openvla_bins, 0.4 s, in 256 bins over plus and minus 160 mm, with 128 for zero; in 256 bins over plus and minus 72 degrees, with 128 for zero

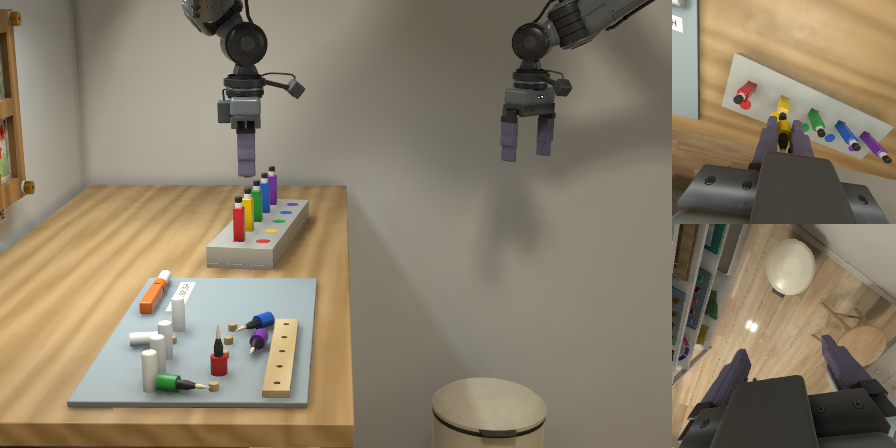R 365 -138 1753, -1 97 25, 77 -15 62, 94. L -152 -96 1555, 0 97 24, -11 -24 96, 19. Base. Camera 437, 0 -97 -25

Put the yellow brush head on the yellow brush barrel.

128 128 128 128 128 128 255 128 127 128 129 102 122 34 128 128 128
